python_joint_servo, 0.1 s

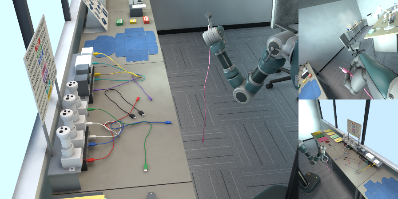R joints 2 23 72 125 -56 -98 106, 20 -657 362, -15 -89 -43, -99 16 0, 0, tips 19 35 106, 19 55 108, 6 45 63, -10 43 55, -22 42 51. Torso joints 734. Base. Camera 1245 660 1168, -43 -70 -57, -83 56 -5
arm.servo_j([0.030, 0.396, 1.258, 2.179, -0.979, -1.712, 1.853])
arm.gripper.move(0.000)
arm.move_thumb(0.019, 0.035, 0.106)
arm.move_index(0.019, 0.055, 0.108)
arm.move_middle(0.006, 0.045, 0.063)
arm.move_ring(-0.010, 0.043, 0.055)
arm.move_little(-0.022, 0.042, 0.051)
torso.move(0.734)
base.move(0.000, 0.000, 0.000)

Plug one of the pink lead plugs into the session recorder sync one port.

arm.servo_j([0.071, 0.394, 1.210, 2.212, -1.029, -1.708, 1.836])
arm.move_thumb(0.019, 0.047, 0.101)
arm.move_index(0.021, 0.043, 0.100)
arm.move_ring(-0.010, 0.044, 0.055)
arm.move_little(-0.021, 0.042, 0.051)
